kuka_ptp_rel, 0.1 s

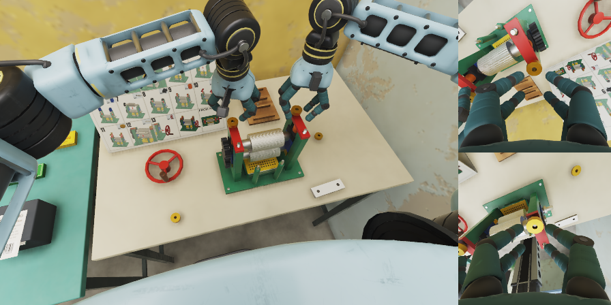R joints 87 64 -86 108 -82 96 -25, 424 -267 238, -16 6 -99, -35 -94 0, 32, tips 19 -24 131, 19 24 131, -19 24 131, -19 -24 131. L joints 87 -1 -84 80 -102 89 142, 456 -111 251, 15 -8 -98, 48 88 0, 32, tips 19 24 131, 19 -24 131, -19 -24 131, -19 24 131. Torso joints 765. Base. Camera 119 -18 648, 48 -11 -87, -23 -97 0

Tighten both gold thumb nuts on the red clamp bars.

R: PTP_REL {A1 0.03, A2 -0.45, A3 -0.04, A4 0.32, A5 -1.68, A6 1.10, A7 -11.97}
R: GRIP(31.9)
L: GRIP(32.3)
